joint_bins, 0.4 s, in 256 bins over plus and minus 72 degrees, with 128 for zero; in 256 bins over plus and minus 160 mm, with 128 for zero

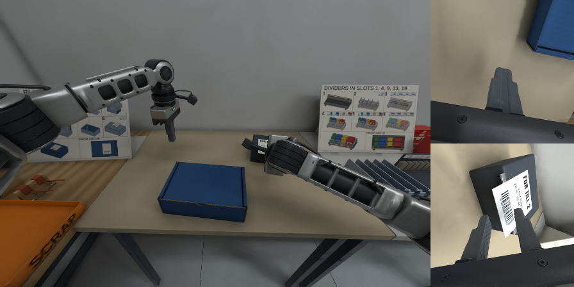R joints 57 38 -63 117 15 -92 -18, 543 -172 87, 80 -17 -58, 56 -11 82, 32. L joints 97 27 -86 65 93 -99 -56, 556 177 138, 0 0 -100, -100 9 0, 0. Torso joints 268. Base. Camera 129 4 401, 83 4 -55, 5 -100 0

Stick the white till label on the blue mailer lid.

128 128 128 125 128 131 127 74 128 128 128 128 128 128 128 0 128 128 128 128
